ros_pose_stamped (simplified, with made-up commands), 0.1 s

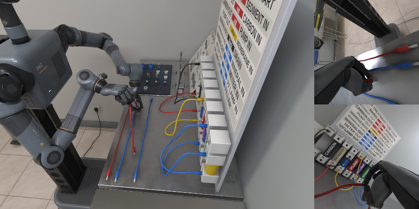R 462 -38 221, 56 -14 -82, 79 -21 57, 0, tips 17 35 108, 24 50 109, 6 45 63, -14 43 56. L 450 135 34, 51 -12 -85, 72 60 35, 11, tips 17 -34 124, 25 -62 125, 6 -60 125, -14 -61 121. Base. Camera 663 -668 791, -10 74 -67, 99 10 -3
right_pose: {position: {x: 0.4618, y: -0.0381, z: 0.2214}, orientation: {x: 0.757, y: 0.580, z: 0.185, w: 0.237}}
right_gripper: {position: 0.0000}
right_thumb: {thumb_x: 0.0165, thumb_y: 0.0348, thumb_z: 0.1076}
right_index: {index_x: 0.0242, index_y: 0.0501, index_z: 0.1091}
right_middle: {middle_x: 0.0056, middle_y: 0.0453, middle_z: 0.0632}
right_ring: {ring_x: -0.0136, ring_y: 0.0427, ring_z: 0.0561}
left_pose: {position: {x: 0.4501, y: 0.1348, z: 0.0339}, orientation: {x: 0.442, y: 0.855, z: 0.066, w: 0.264}}
left_gripper: {position: 0.0105}
left_thumb: {thumb_x: 0.0169, thumb_y: -0.0339, thumb_z: 0.1240}
left_index: {index_x: 0.0249, index_y: -0.0619, index_z: 0.1245}
left_middle: {middle_x: 0.0056, middle_y: -0.0600, middle_z: 0.1248}
left_ring: {ring_x: -0.0138, ring_y: -0.0611, ring_z: 0.1211}
base: {forward: 0.0000, left: 0.0000, turn_left: 0.000}

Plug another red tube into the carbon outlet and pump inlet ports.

right_pose: {position: {x: 0.4617, y: -0.0380, z: 0.2215}, orientation: {x: 0.757, y: 0.580, z: 0.185, w: 0.238}}
right_gripper: {position: 0.0005}
right_thumb: {thumb_x: 0.0187, thumb_y: 0.0482, thumb_z: 0.1009}
right_index: {index_x: 0.0232, index_y: 0.0382, index_z: 0.1002}
right_middle: {middle_x: 0.0056, middle_y: 0.0453, middle_z: 0.0631}
right_ring: {ring_x: -0.0134, ring_y: 0.0424, ring_z: 0.0563}
left_pose: {position: {x: 0.4500, y: 0.1349, z: 0.0339}, orientation: {x: 0.442, y: 0.855, z: 0.066, w: 0.264}}
left_gripper: {position: 0.0049}
left_thumb: {thumb_x: 0.0170, thumb_y: -0.0357, thumb_z: 0.1239}
left_index: {index_x: 0.0249, index_y: -0.0579, index_z: 0.1245}
left_middle: {middle_x: 0.0056, middle_y: -0.0579, middle_z: 0.1248}
left_ring: {ring_x: -0.0139, ring_y: -0.0573, ring_z: 0.1212}
